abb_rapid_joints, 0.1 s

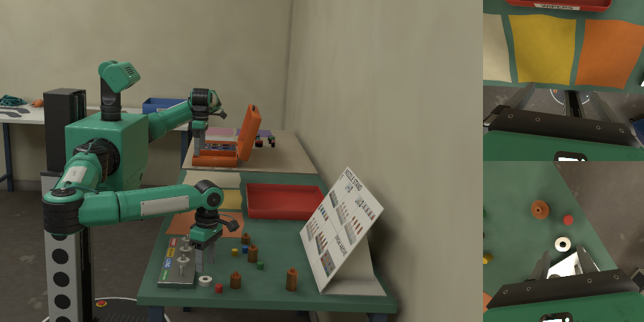R joints 85 79 -85 112 -90 91 -128, 489 -455 62, 0 0 -100, -33 -94 0, 52. L joints 112 50 -78 134 -60 100 -92, 351 181 239, 0 0 -100, 0 -100 0, 110. Torso joints 511. Base. Camera 684 -1715 713, -8 96 -26, 99 10 5
T_ROB_R: MoveAbsJ [85.4,79.1,-84.6,112.0,-90.3,91.0,-127.6], vmax, fine, tool0;
T_ROB_R: g_MoveTo 51.9;
T_ROB_L: MoveAbsJ [111.9,50.0,-78.2,134.3,-59.6,99.7,-91.5], vmax, fine, tool0;
T_ROB_L: g_MoveTo 110.0;
Set_torso [510.8];
Set_base [0.0,0.0,0.0];

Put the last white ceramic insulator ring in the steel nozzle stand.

T_ROB_R: MoveAbsJ [84.9,78.9,-84.5,111.8,-90.5,90.7,-133.1], vmax, fine, tool0;
Set_base [0.1,-0.1,0.0];
